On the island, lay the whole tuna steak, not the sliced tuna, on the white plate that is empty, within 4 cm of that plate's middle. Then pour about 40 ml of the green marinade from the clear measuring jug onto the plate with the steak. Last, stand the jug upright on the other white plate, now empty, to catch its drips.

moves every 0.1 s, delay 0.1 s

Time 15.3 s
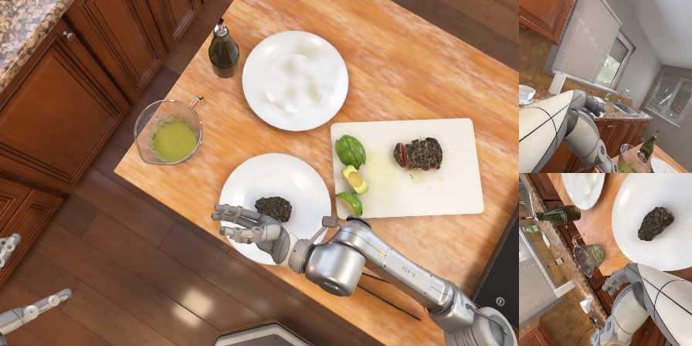C579 R488717272408465520473590533075t511505634i526596635m507597636r490543572e615735216 L415695249559540570567524429104t509510633i525388635m506387635r489387631e364713125

R491479509446505536500e490498510
R492483512443504536500e489498510
R493488514440503535500e488499510
R494493516439502535500e488499509
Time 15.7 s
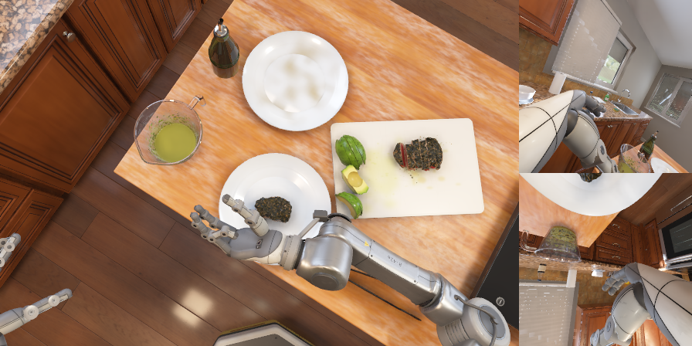C579 R485708278434456561429564470075t511505634i526596635m507597636r490543572e611734221 L415695249559540570567524429104t509510633i525388635m506387635r489387631e364713125

R494497517439502535500e487500508
R494501518439502534500e486501507
R493504519439503534500e485501508
R494507519440503534500e486500508
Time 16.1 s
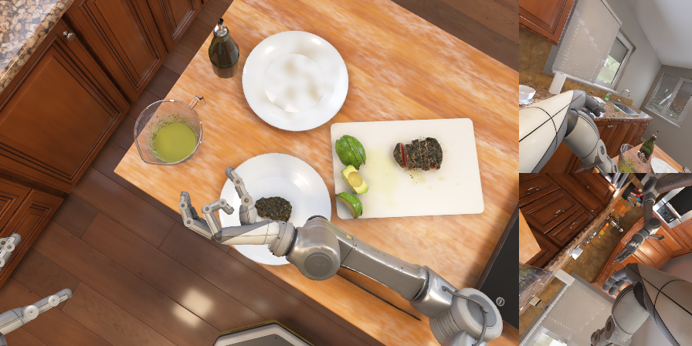C579 R482709287449498586416481450075t511505634i526596635m507597636r490543572e606732225 L415695249559540570567524429104t509510633i525388635m506387635r489387631e364713125

R494509519442504533500e487500507
R495512519444505533500e487500507
R496514519446507532500e488499507
R497515519449508531500e489498507
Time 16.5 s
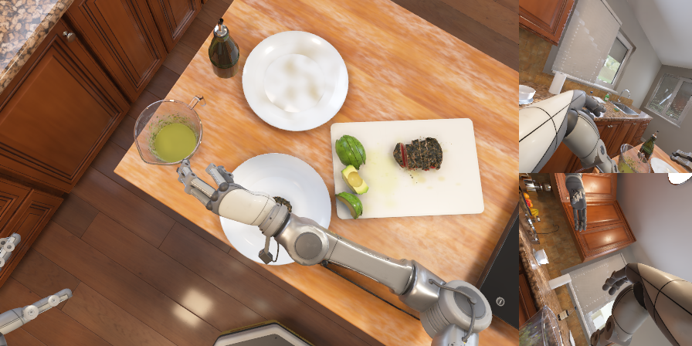C579 R479715296443544569440420501075t511505634i526596635m507597636r490543572e601731229 L415695249559540570567524429104t509510633i525388635m506387635r489387631e364713125

R498517519452509529500e489497507
R499519519455511528500e489497507
R501520518459512526500e490497507
R502520517463513523500e491496507
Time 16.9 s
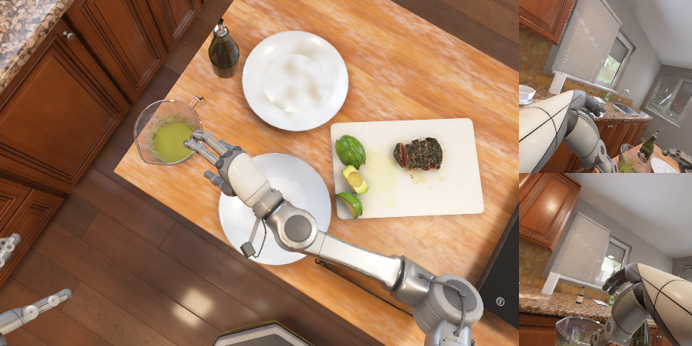C579 R477724303427556539480428566075t511505634i526596635m507597636r490543572e597730231 L415695249559540570567524429104t509510633i525388635m506387635r489387631e364713125

R504520515466513521500e491496506
R505519513470514519500e492496505
R505518511474513516500e492497505
R505517510478512514500e493497505
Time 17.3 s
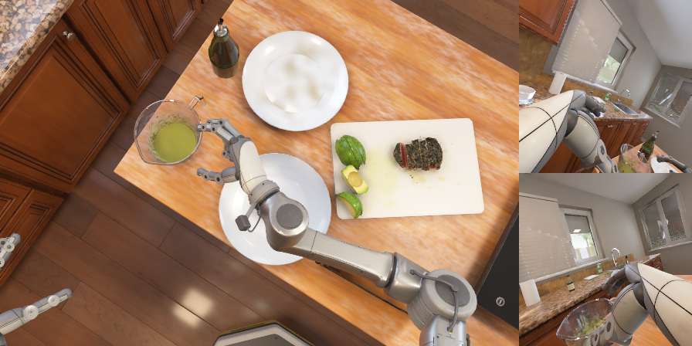C579 R477732310416547527513469594075t511505634i526596635m507597636r490543572e594728233 L415695249559540570567524429104t509510633i525388635m506387635r489387631e364713125

R505516508481511512500e494497505
R505513506485510509500e494497504
R504510504488508507500e495497503
R503507502492505505500e496498503
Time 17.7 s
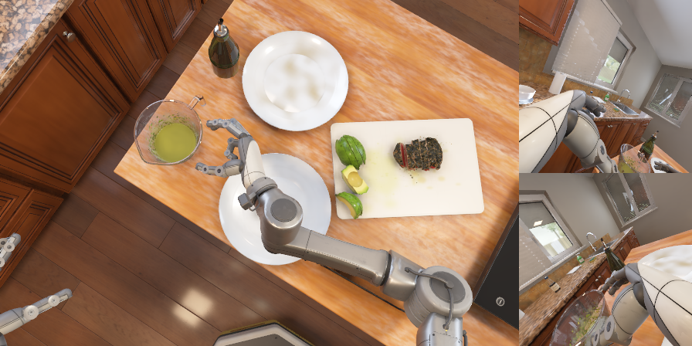C579 R479739314413540528531501595075t511505634i526596635m507597636r490543572e592728235 L415695249559540570567524429104t509510633i525388635m506387635r489387631e364713125

R503504501496503502500
hold
R501499500499500500500
hold
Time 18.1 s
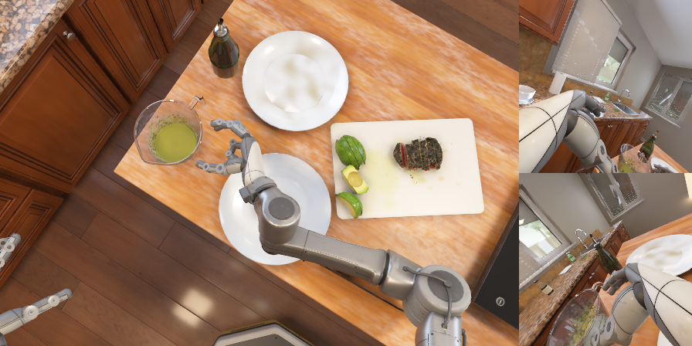C579 R479741315412538530536510593075t511505634i526596635m507597636r490543572e592727235 L415695249559540570567524429104t509510633i525388635m506387635r489387631e364713125

hold
Ri500501500
Rt499496500i500507499m500502499
Rt497482498i500522493m500514496r499500511
Rt496469491i499531487m500526491r497522539
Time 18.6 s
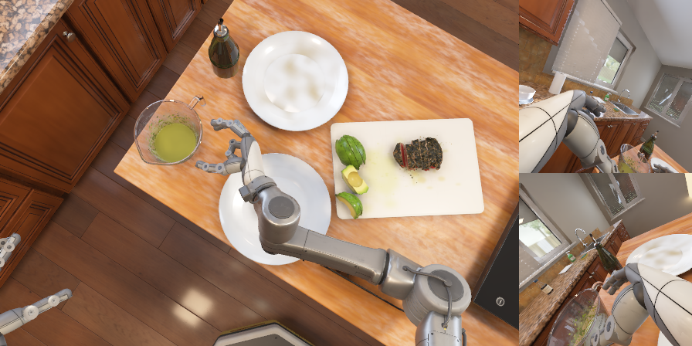C579 R479741315412538529536511593081t511502634i526601635m507598635r489543572e591727236 L415695249559540570567524429104t509510633i525388635m506387635r489387631e364713125

Rt496465483i499535480m500538481r496569546
Rt497475484i499524484r498592523
Ri500513490r501569498
Rt500496495m500508494r503530490
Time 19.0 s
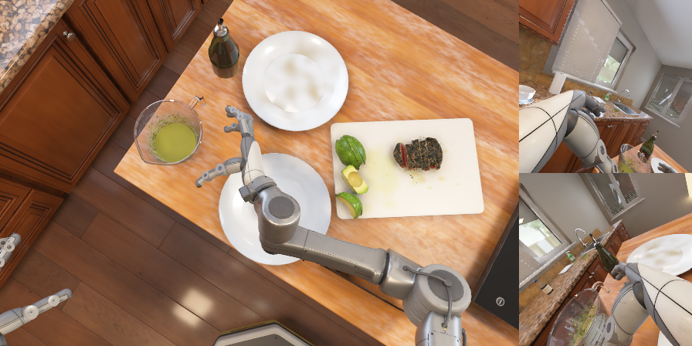C579 R479741315412538529536511593104t506463618i525640614m507637617r486622619e591727236 L415695249559540570567524429104t509510633i525388635m506387635r489387631e364713125

Rr502513492
R501500499i500498502m500499501r501504499
R497507499501501500500t500502501i500498501m500498501e490512495
R492516500501502500500t499507505i500495503m500496502r500495505e480523488
